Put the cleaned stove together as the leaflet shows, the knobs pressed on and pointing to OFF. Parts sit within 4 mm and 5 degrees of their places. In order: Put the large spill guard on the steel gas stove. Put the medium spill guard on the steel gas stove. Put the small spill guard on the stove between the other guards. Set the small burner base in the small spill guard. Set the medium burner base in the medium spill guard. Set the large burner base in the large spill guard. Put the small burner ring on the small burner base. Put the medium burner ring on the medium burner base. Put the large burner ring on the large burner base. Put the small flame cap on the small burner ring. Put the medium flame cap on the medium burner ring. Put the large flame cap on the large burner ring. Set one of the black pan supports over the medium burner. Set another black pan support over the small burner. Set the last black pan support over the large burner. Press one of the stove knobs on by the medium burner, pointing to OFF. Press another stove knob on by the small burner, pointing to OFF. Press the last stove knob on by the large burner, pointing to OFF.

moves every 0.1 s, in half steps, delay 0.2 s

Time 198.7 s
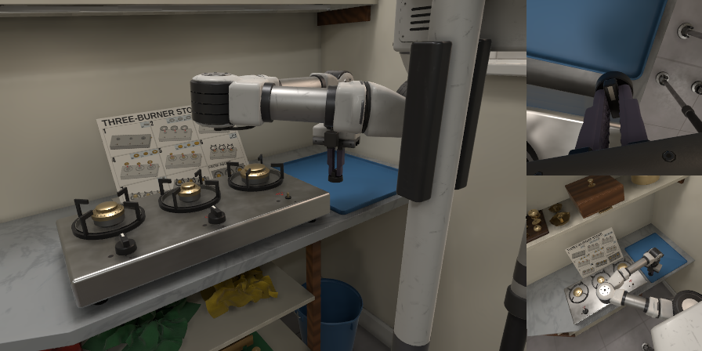C521 R542586473501600500589499455011e477524409

R457476475500462500500
R457476475500460500500
R457476473498460500500
R457476473498460500500
R457476473500462500500
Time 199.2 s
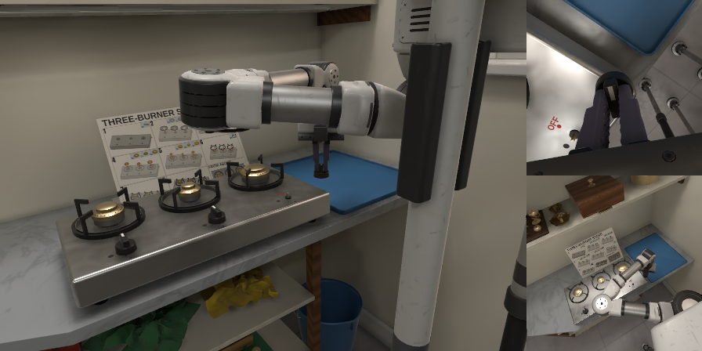C521 R531580467501600501599499488011e476521393

R457476473500462500500
R457478473500460500500
R457480473500460500500
R457488473500460500500
R459498475498462500500
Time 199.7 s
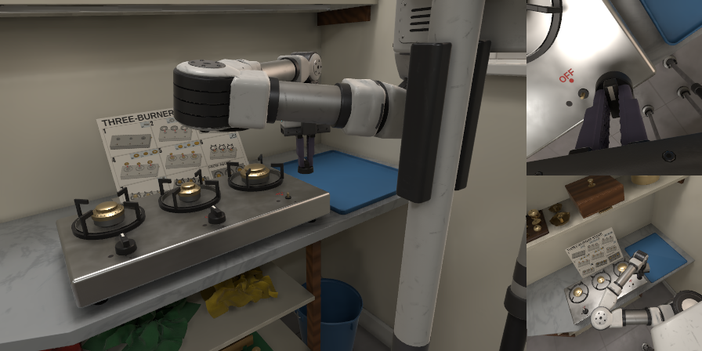C521 R521574460501600501597499522011e479517379

R462524476498464500500
R466548479500468502500
R478556487500480502500e502530473
R490548494500492500500e499528488
R498530499500498500500e498522500
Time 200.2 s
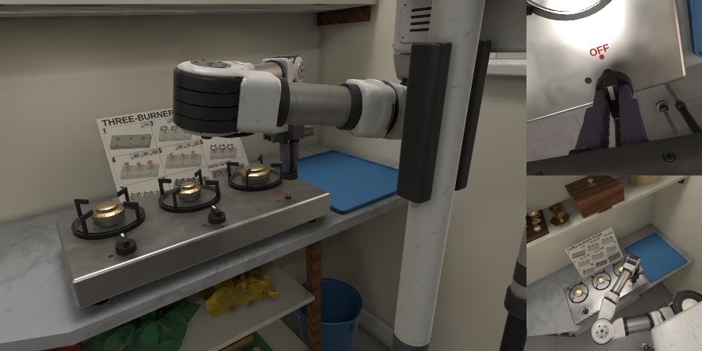C521 R511579455501600500586499551011e481520369

Re499504496
hold
hold
hold
hold
